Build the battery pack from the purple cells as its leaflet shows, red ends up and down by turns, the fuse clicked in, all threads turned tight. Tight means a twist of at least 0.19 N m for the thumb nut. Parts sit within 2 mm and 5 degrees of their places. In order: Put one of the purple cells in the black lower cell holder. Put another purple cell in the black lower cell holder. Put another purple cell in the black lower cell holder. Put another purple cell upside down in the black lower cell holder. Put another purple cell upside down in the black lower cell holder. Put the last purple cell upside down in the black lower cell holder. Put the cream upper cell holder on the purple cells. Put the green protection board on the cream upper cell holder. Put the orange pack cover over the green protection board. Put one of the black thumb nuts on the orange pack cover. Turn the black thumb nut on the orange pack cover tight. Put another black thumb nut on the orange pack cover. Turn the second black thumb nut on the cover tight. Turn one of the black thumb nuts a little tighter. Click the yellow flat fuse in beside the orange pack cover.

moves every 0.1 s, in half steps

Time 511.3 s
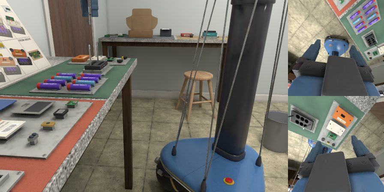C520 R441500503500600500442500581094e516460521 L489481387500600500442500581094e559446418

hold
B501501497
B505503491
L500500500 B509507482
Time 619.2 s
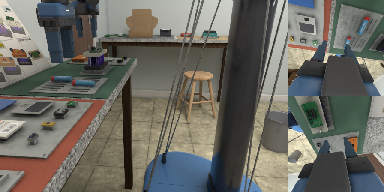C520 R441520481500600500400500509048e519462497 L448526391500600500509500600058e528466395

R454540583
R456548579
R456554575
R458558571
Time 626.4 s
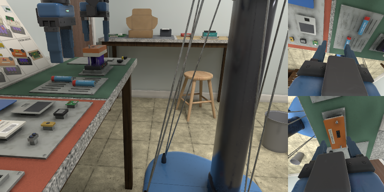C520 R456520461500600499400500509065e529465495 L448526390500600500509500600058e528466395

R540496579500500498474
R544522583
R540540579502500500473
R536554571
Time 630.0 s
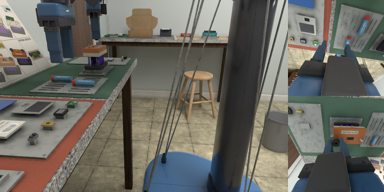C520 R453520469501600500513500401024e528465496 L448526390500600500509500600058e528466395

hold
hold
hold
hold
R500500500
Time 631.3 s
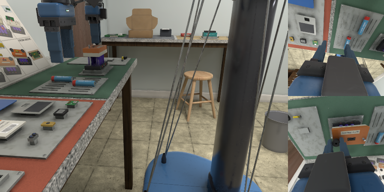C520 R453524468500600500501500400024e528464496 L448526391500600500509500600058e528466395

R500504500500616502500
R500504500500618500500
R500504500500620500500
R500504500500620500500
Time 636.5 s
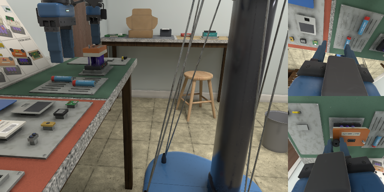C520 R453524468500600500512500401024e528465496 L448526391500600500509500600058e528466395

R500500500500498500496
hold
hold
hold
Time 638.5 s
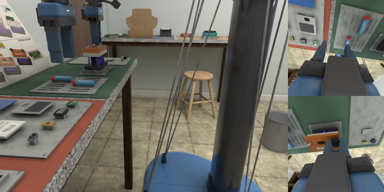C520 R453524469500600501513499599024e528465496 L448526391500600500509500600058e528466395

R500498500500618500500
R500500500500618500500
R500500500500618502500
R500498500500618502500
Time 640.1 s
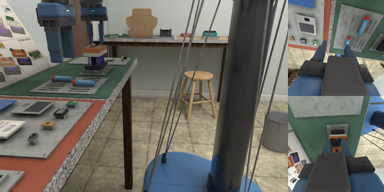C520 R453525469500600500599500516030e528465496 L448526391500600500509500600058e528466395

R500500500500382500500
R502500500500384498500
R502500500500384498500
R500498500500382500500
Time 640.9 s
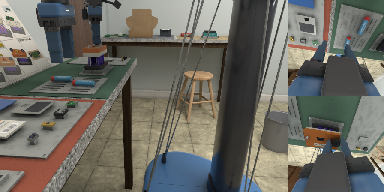C520 R453525469500600501462499593030e528465496 L448526391500600500509500600058e528466395

R500498500500382498500
R500498500500382498500
R500500500500382500500
R500500500500384500500
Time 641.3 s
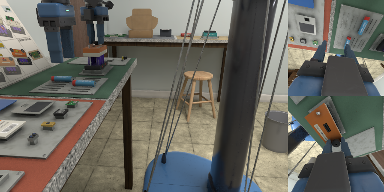C520 R453525469500600501404500528030e528465496 L448526391500600500509500600058e528466395

R500500500500384500500
R500500500500384500500
R502500500500382500500
R500498500500382500500
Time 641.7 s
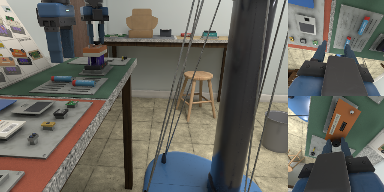C520 R453525468500600501418500442030e528465496 L448526391500600500509500600058e528466395

R500498500500384500500
R500500500500384500491
R500500500500382498500
R500500500500398498500
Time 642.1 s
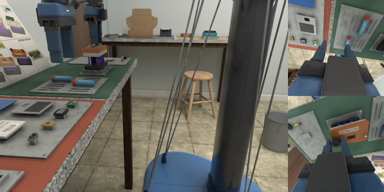C520 R453524468500600500493500400030e528465496 L448526391500600500509500600058e528466395

R500498500498482500500
R500500500500572502500
R500500500500612502500
R500500500500618500500
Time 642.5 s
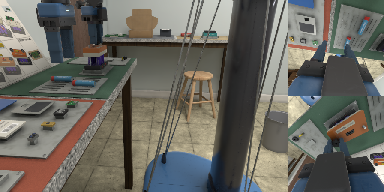C520 R453525469500600500455500411024e528465496 L448526391500600500509500600058e528466395

R500500500500618500497
R500500500500618500500
R500500500500618500500
R500500500500616500500
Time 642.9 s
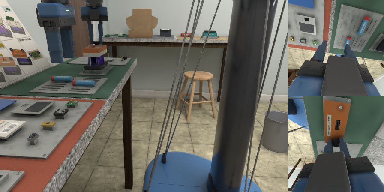C520 R453525469500600500400500491024e528465496 L448526391500600500509500600058e528466395

R500500500500616500500
R500500500500618500500
R500500500502618500500
R500500500502616500500
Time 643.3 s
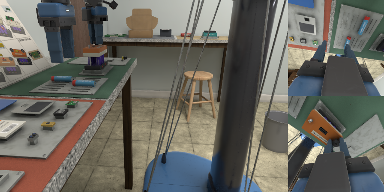C520 R453525469501600501423500564024e528464496 L448526391500600500509500600058e528466395

R500500500500616502500
R500500500500618502500
R500500500500618500500
R500500500500618500500
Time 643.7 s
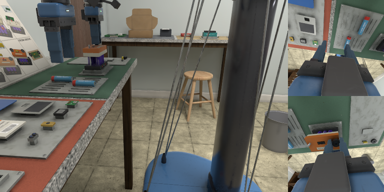C520 R453525468501600500513499599024e528464496 L448526391500600500509500600058e528466395

R500500500502618500500
R500500500502618500500
R500500500500616502500
R500500500500616502500
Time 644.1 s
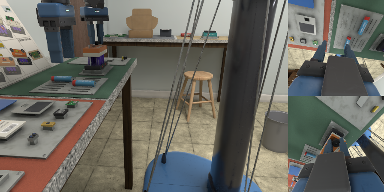C520 R453525468501600500579499561024e528464496 L448526391500600500509500600058e528466395

R500500500500618500500
R500500500500618500500
R500500500500618500500
R500500500500618500506
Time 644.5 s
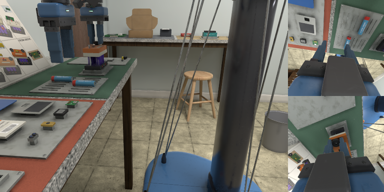C520 R453525468501600500594499465024e528464496 L448526391500600500509500600058e528466395

R500500500502618500500
R500500500502608500500
R500498500500566500500
R500498500500524502500
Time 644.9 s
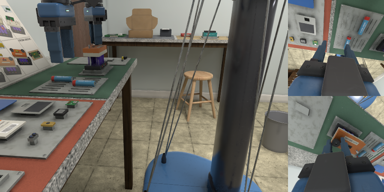C520 R453525468501600500556500417030e528464496 L448526391500600500509500600058e528466395

hold
hold
hold
hold
R500500500500450498500
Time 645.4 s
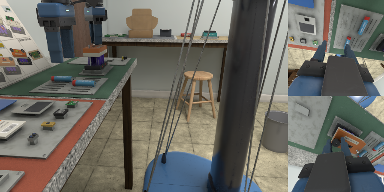C520 R453525468500600500559500419030e528465496 L448526391500600500509500600058e528466395

R502500500500400498500
R502500500500384500500
R500500500500382500500
R500498500500382500500
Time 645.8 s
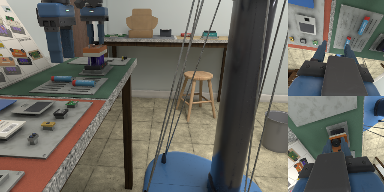C520 R453525468500600501600500494030e528465496 L448526391500600500509500600058e528466395

R500498500498384498500
R500500500500384498500
R500500500500382500500
R502500500500382500500
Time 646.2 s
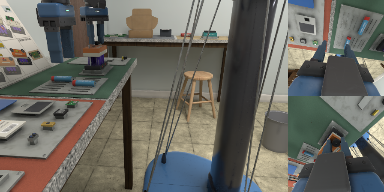C520 R453525468500600501567499574030e528464496 L448526391500600500509500600058e528466395

R500500502500384500500
R500500500500384498500
R500500500500382498500
R500498500500382500500
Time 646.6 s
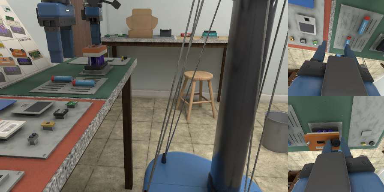C520 R453525468501600501495499600030e528464496 L448526391500600500509500600058e528466395

R500498500500384500500
R500500500500384500500
R500500500500382500500
R500500500500382500500
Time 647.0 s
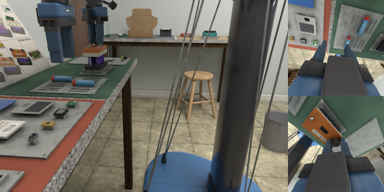C520 R453525469500600501419499558030e528465496 L448526391500600500509500600058e528466395

R500500500500382498500
R500500500500382498500
R500498500500384500500
R500498500500384500500
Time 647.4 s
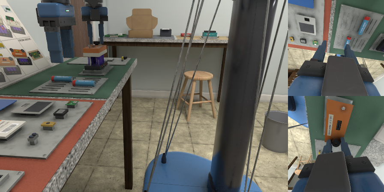C520 R453525469500600501407500462030e528465496 L448526391500600500509500600058e528466395

R502500500500382500500
R500500500500384500500
R500500500500382500491
R500500500500382500500
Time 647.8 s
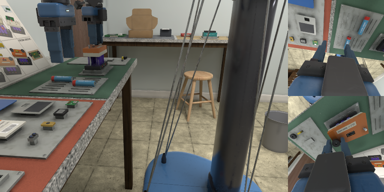C520 R453525468500600501462500408030e528465496 L448526391500600500509500600058e528466395

R500500500500400500500
R500498500500484500500
R500498500500570500500
R500498500500610500500
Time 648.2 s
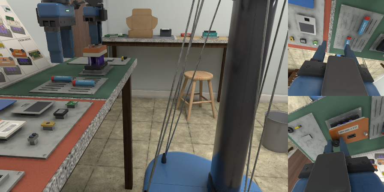C520 R453525469500600500466500406024e528465496 L448526391500600500509500600058e528466395

R500498500500618500500
R500498500500618500500
R500498500500616502500
R500498500500616502500
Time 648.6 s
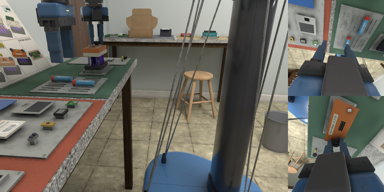C520 R453525469500600501405500468024e528465496 L448526391500600500509500600058e528466395

R500498500500618500500
R500498500500618500500
R500498500500616500500
R500498500500618500500
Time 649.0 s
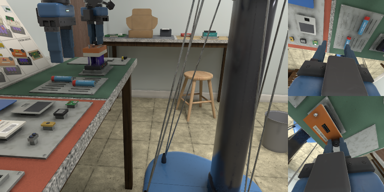C520 R453525469500600501416500555024e528465496 L448526391500600500509500600058e528466395

R500498500500618500500
R500500500500618502500
R500500500502618502500
R500498500500616500500
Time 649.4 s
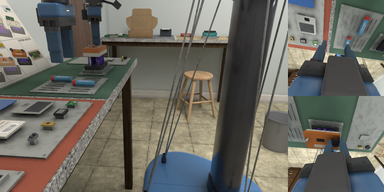C520 R453525469500600501491499600024e528465496 L448526391500600500509500600058e528466395

R500498500500616500500
R500500500500618500500
R500500500500618500500
R500500500500618500500
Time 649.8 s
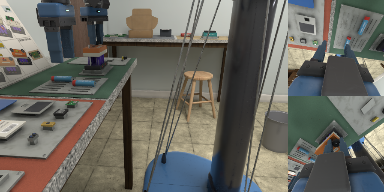C520 R453525469501600500572499569024e528464496 L448526391500600500509500600058e528466395

R500500500500618500500
R500500500500616500500
R500498500502616500500
R500498500502618500500
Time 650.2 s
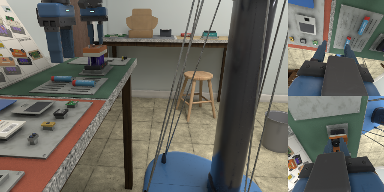C520 R453525468501600500599499487024e528464496 L448526391500600500509500600058e528466395

R500500500500618502510
R500500500500618502506
R500500500500608500500
R500500500500566500500
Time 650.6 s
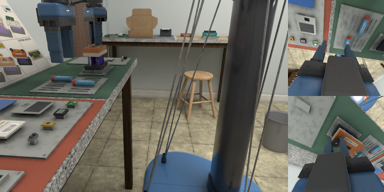C520 R453525468500600500558499419030e528465496 L448526391500600500509500600058e528466395

R500498500500524500500
hold
hold
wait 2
R502494500
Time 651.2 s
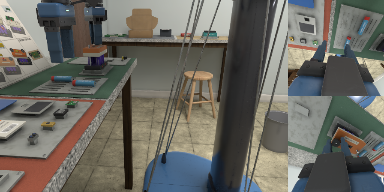C520 R453525468500600500554499416030e528465496 L448526391500600500509500600058e528466395

R502486500500492500500
R500474502500454500500
R502464506500416500500
R512468522500398500500
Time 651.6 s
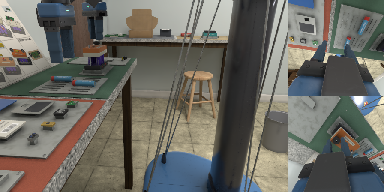C520 R453521469500600500573499432030e528465496 L448526391500600500509500600058e528466395

R521478542500394500504
R527488555500394500500
R529496557500396500506
R529504557500396500500
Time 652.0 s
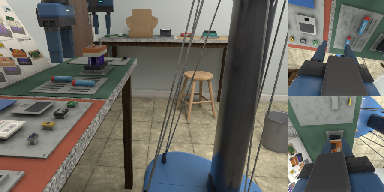C520 R459516480500600500599500515036e536466500 L448526391500600500509500600058e528466395

R529508557500394500500
R527512555502396500500
R525516553502398500500
R525524551502398500500
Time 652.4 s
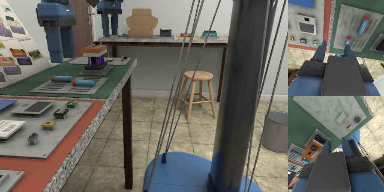C520 R465519492500600500559500581036e544467503 L448526391500600500509500600058e528466395

R525530551500396500503
R525536549500394500500
R523538545502394500500
R521540542502396500500
